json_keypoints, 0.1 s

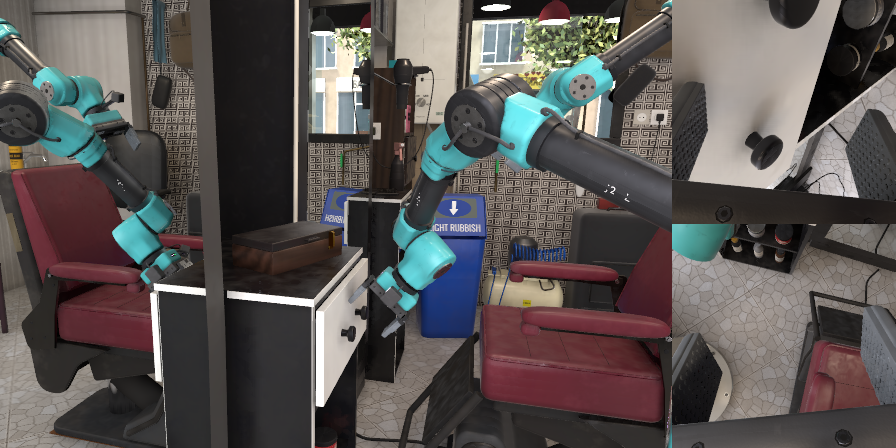R 516 -240 440, 55 26 -79, 64 -75 19, 94. L 719 -15 95, 64 21 -74, -70 -24 -67, 94. Camera 167 924 509, 56 -81 -19, -82 -57 1
{"right": {"points": [450.3, -271.3, 535.2, 479.6, -197.1, 429.0, 552.4, -282.1, 450.9]}, "left": {"points": [642.7, -41.0, 184.3, 679.1, -28.6, 57.2, 759.0, -1.9, 133.4]}}

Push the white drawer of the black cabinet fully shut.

{"right": {"points": [450.4, -271.4, 535.2, 479.7, -197.2, 429.0, 552.4, -282.2, 450.8]}, "left": {"points": [647.7, -39.3, 184.3, 683.9, -27.0, 57.1, 764.2, -0.5, 133.5]}}
